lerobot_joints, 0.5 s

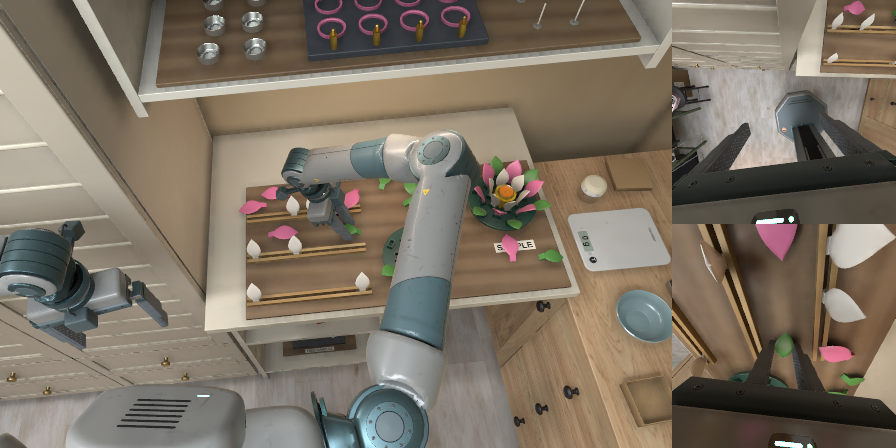R joints 101 35 -125 96 -86 83 -8, 588 -322 27, -16 -34 -92, 91 -41 0, 33. L joints 117 37 -77 137 -54 93 -77, 344 140 322, 0 0 -100, 0 -100 0, 128. Torso joints 719. Base. Camera -17 -174 1120, 50 -10 -86, -26 -97 -4
{"right_j1.pos": 101.4, "right_j2.pos": 34.8, "right_j3.pos": -125.1, "right_j4.pos": 96.0, "right_j5.pos": -86.2, "right_j6.pos": 82.9, "right_j7.pos": -8.0, "right_grip.pos": 26, "left_j1.pos": 117.1, "left_j2.pos": 37.1, "left_j3.pos": -77.4, "left_j4.pos": 136.7, "left_j5.pos": -54.2, "left_j6.pos": 93.1, "left_j7.pos": -76.9, "left_grip.pos": 100, "t1.pos": 719.2, "forward.pos": 0.0, "left.pos": 0.0, "turn_left.pos": 0.0}

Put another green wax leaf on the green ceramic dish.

{"right_j1.pos": 104.3, "right_j2.pos": 40.5, "right_j3.pos": -123.9, "right_j4.pos": 101.4, "right_j5.pos": -87.0, "right_j6.pos": 80.8, "right_j7.pos": -6.2, "right_grip.pos": 24, "left_j1.pos": 117.2, "left_j2.pos": 37.0, "left_j3.pos": -77.4, "left_j4.pos": 136.7, "left_j5.pos": -54.1, "left_j6.pos": 93.0, "left_j7.pos": -76.7, "left_grip.pos": 100, "t1.pos": 719.3, "forward.pos": 0.0, "left.pos": -0.1, "turn_left.pos": 0.0}
